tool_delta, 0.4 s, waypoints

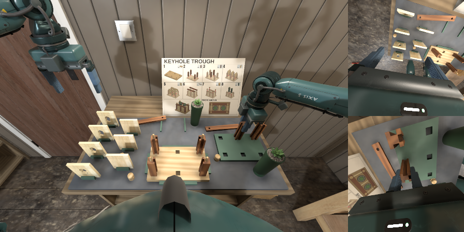R 291 446 385, 0 100 0, 0 0 -100, 24. L -294 245 365, 0 100 -1, 100 0 0, 110. Base. Head 0 45. Camera 555, 0 71 71, 100 0 0

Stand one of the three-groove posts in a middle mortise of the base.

R496501444500500500477 L500500499500501500500 B500500500
